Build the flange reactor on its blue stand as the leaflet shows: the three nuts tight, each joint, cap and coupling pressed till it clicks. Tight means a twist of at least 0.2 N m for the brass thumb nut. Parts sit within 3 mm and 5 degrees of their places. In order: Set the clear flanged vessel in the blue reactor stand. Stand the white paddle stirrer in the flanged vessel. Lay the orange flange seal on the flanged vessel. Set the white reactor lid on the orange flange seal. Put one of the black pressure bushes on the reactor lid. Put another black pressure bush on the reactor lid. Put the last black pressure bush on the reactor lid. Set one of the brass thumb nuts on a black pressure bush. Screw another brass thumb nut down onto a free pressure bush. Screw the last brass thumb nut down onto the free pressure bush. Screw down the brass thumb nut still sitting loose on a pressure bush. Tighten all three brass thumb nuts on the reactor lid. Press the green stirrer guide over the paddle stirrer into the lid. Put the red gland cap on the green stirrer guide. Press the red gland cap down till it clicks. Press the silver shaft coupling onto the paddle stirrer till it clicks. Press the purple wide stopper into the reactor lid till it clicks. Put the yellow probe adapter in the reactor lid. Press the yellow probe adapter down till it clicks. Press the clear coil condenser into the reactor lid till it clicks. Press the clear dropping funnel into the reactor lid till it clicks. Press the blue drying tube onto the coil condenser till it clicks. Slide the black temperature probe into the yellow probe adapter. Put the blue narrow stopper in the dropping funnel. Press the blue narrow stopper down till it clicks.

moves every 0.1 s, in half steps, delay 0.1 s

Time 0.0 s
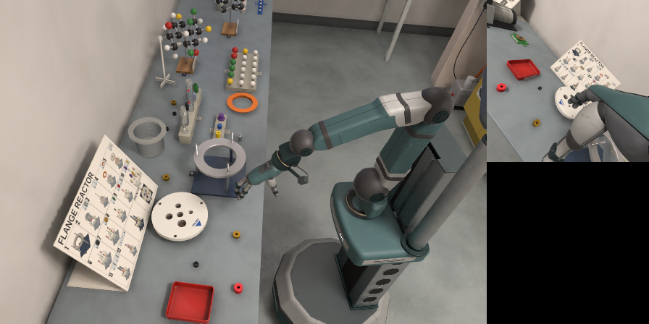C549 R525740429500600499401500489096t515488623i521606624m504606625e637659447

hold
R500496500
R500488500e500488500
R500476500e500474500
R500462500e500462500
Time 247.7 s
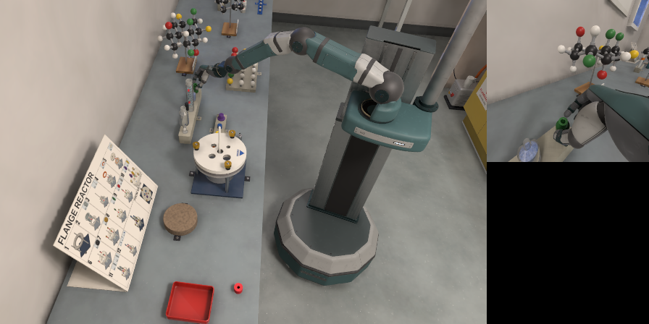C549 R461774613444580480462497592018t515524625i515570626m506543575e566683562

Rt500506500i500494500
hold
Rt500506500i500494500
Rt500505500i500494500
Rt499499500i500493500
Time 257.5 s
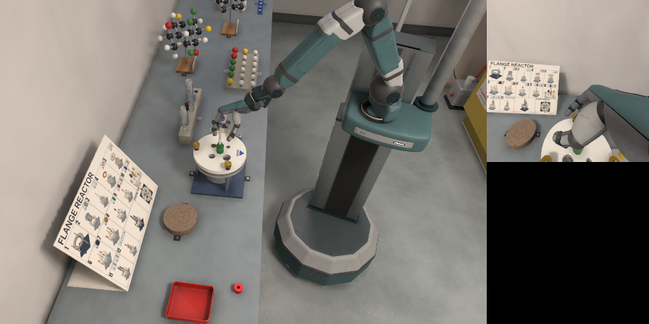C549 R496729476475581448408497539022t515521624i515572626m507543574e596627509

R513552401502480500500
R513552401500480500500
R515552401500480498500
R515552401502480498500
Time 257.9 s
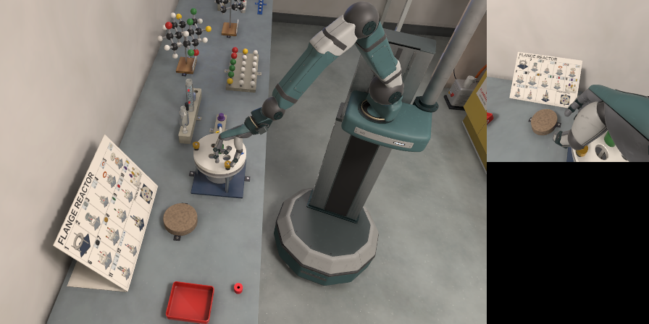C549 R499740456483582446403497525022t515521624i515572626m507543574e589633500

R514552403502480500500
R514554403502482500500
R517552401500482500500
R517552401500482500500
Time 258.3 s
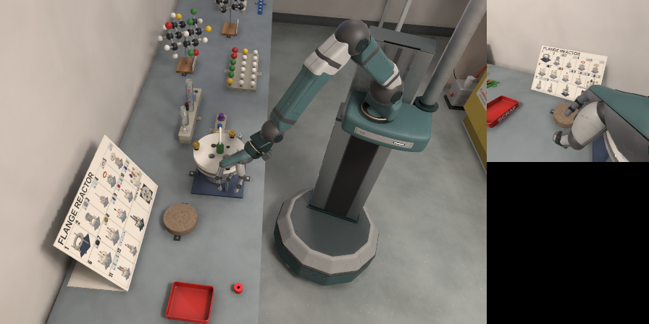C549 R502751436491583446401497512022t515521624i515572626m507543574e583642489

R515552401502482500500
R514552403502484500500
R514552403500484500500
R514552403502484500500
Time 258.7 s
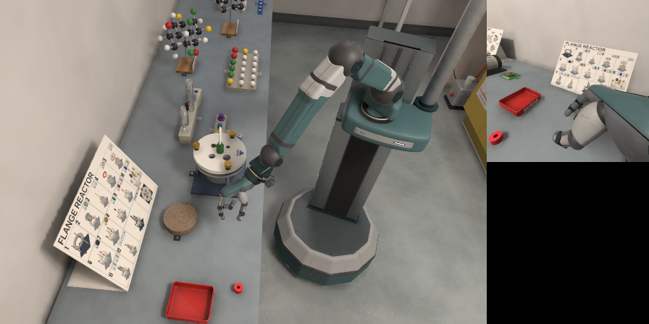C549 R506762416498584446400497499022t515521624i515572626m507543574e580653478

R514552403502484500500
R514552405502486500500
R516552405500486500500
R514548409500486500500
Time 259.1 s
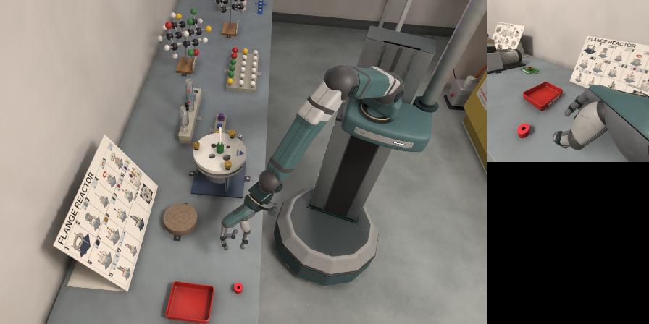C549 R509773396504585448401497488022t515521624i515572626m507543574e579667467

R511538427502490500500
R508526449500492500500
R504512472
hold
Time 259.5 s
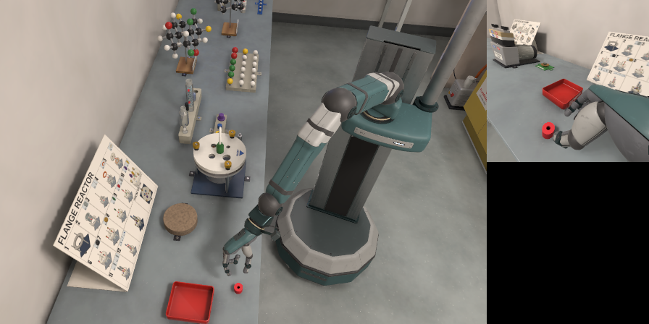C549 R511781382508586449402498481022t515521624i515572626m507543574e580677462

R500500500
hold
hold
hold
R498500500
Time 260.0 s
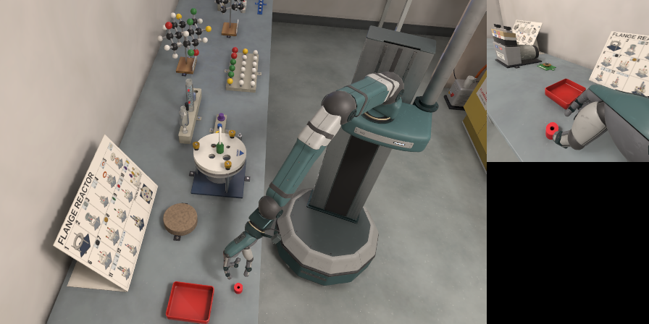C549 R511781382508585448402497481022t515521624i515572626m507543574e580677462

hold
hold
hold
R502512488500498502500t500497500i500503500
R504524476500496502500
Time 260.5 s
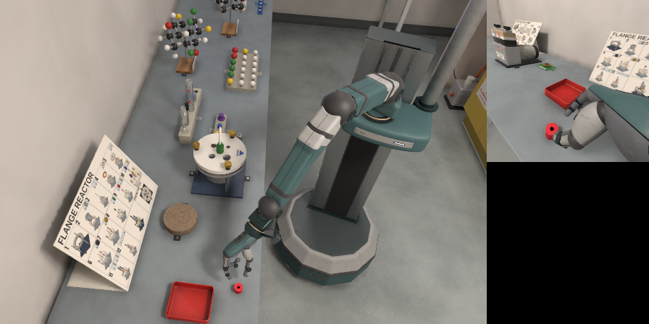C549 R511781381508585448402497481022t515521624i515573626m507543574e579678461

R504534472
R503538478500496500500
R502538488
R501532496
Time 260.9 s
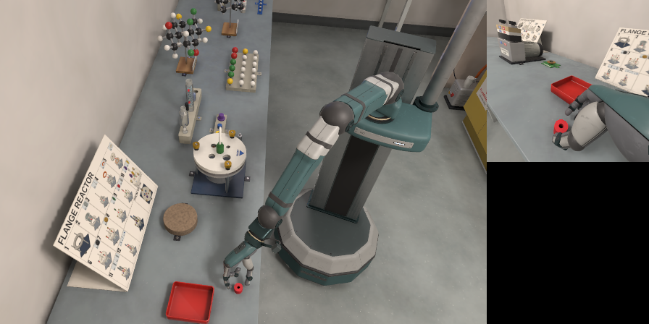C549 R512789377509586449402497478026t515519624i515575626m507543574e579686459

R500518500
R500508500
hold
hold
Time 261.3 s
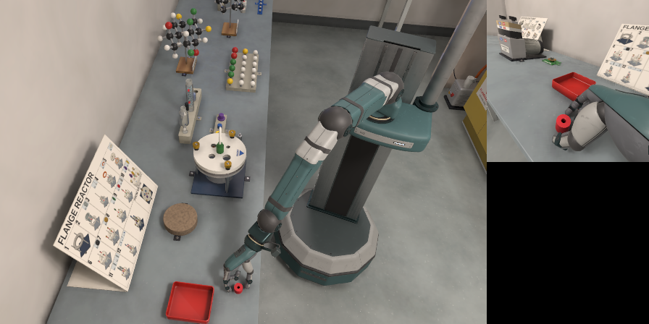C549 R512792376508585449402496478026t515518624i515575626m507543574e579689459

Rt500506500i500494500
hold
Ri500493500
Rt500505500i500493500
Rt500504500i500493500
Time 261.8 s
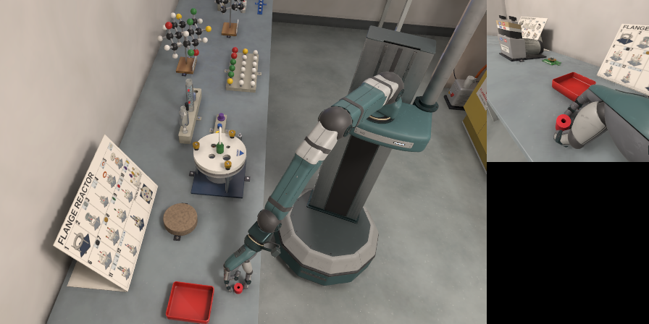C549 R512792376508585449402496478017t515524624i515569626m507543574e579689459

Rt500504500i500493500
Rt500501500i500496499
Rt500506499i501493498m500500498
Rt501510497i502490496m500500497
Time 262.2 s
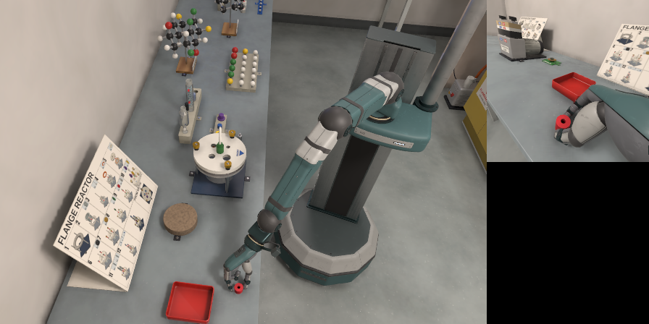C549 R512792376508585449402496478014t515525625i515564626m507543574e579689459

Rt501512497i502490497m500500497
R500496502t501513497i502489497m500500497
R499476504500500500500m500500497
R498454512i501489497m500500497
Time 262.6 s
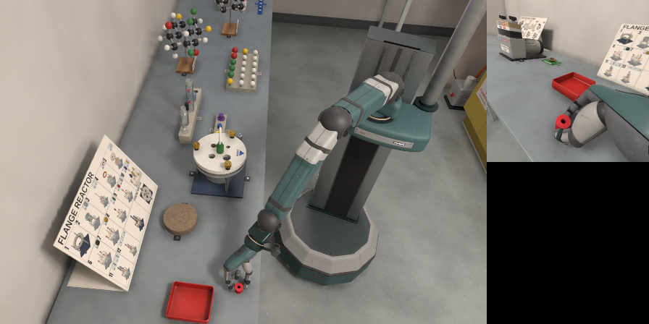C549 R512791377508585449402497478012t515526624i516564625m507544571e579687459

R495440536500504500500m500500497
R491440563500508500500
R488442583500510500500t501511497m500500497
R486444593500512500500
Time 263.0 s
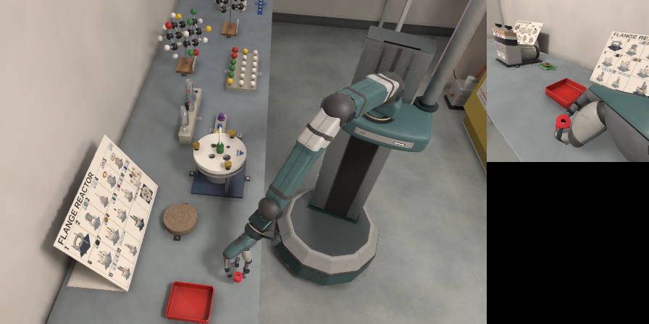C549 R511779386506585448402496482012t515526624i515564625m507544567e579672465

R488444597500514500500m500500497
R487444599500514498500
R485442599502514498500
R485444599502514498500m500501498
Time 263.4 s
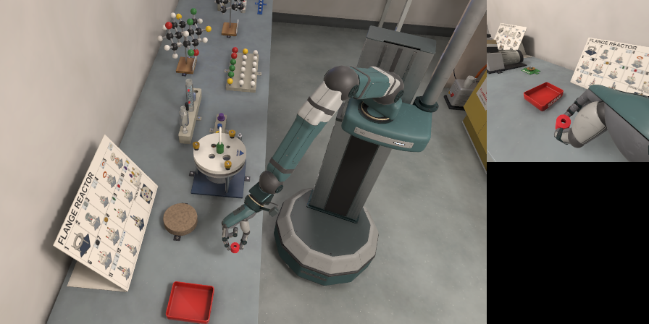C549 R508768406501585448400496492012t515526624i515564625m507544564e580656475

R485444599500514500500
R485444599500516500500
R483442599500516500500
R485444601502516498500
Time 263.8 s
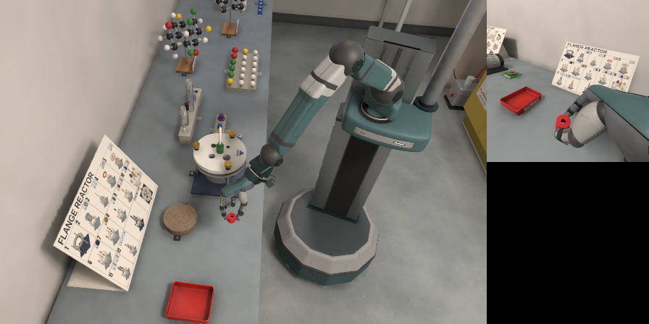C549 R504756426495585448400496503013t515526624i515564625m507545563e583644486

R485444601502516498500
R485444601500518500500
R485444601500518500500
R485444601500518500500
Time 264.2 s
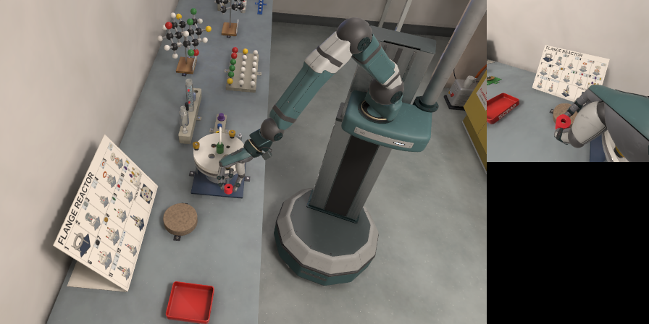C549 R501744446489585449401496515013t515526624i515564625m507545563e588634498

R485444599502518500500
R483442601502518500500
R485444601500518500500
R485444601500520500500
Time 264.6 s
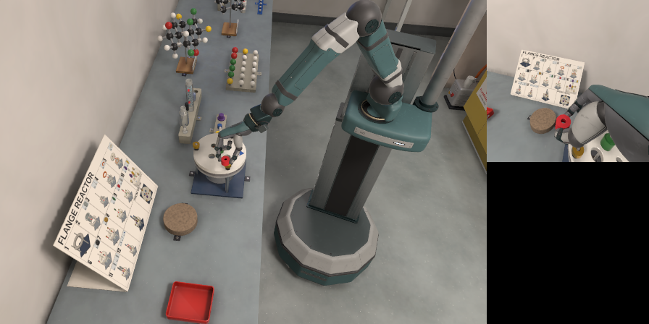C549 R498732467482585451404496528013t515527624i515564625m507545563e596627507

R485448601500520498500
R485452599500518498500
R488466583500516500500
R491480561500512500500
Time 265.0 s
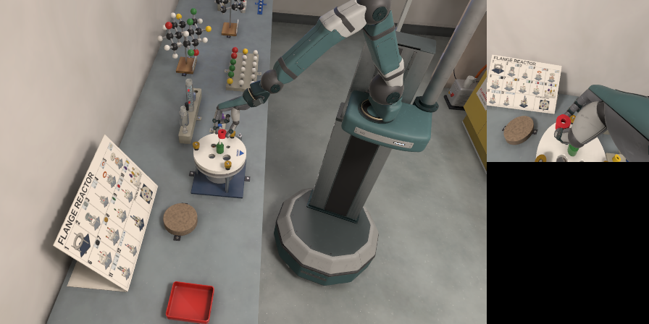C549 R495723484477585453408496539013t515527624i515564625m507545563e601624513

R495492536
R498498516502502500500
R499500504t500512497
hold
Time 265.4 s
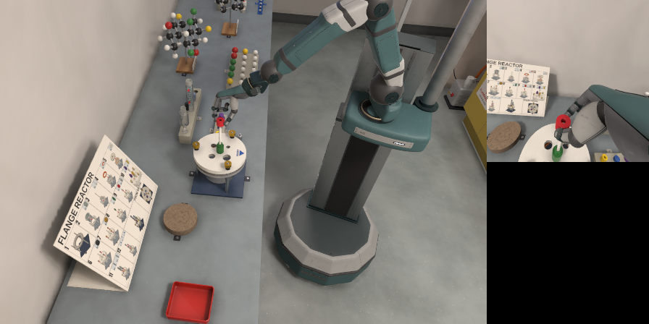C549 R494720493474585455410496544013t515527624i515564625m507545563e602623515

hold
R498508502
R498518502500502500500
R498522502
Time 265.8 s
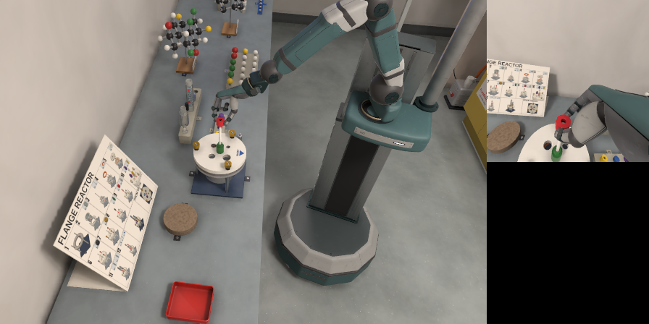C549 R493721493474585455410496544013t515527624i515564625m507545563e601623515

R498522502
R498518502
R500516500
R500514500
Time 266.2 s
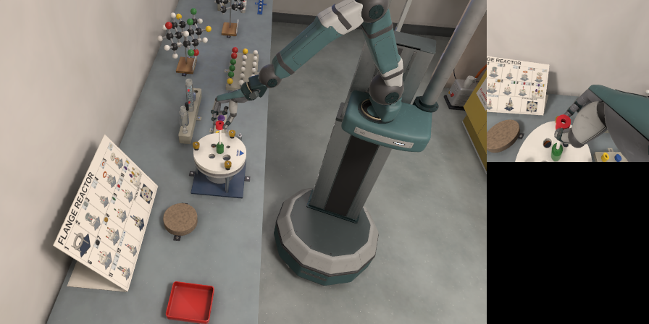C549 R493725493474585455411496545013t515527624i515564625m507545563e598625515

R500514500
hold
hold
hold
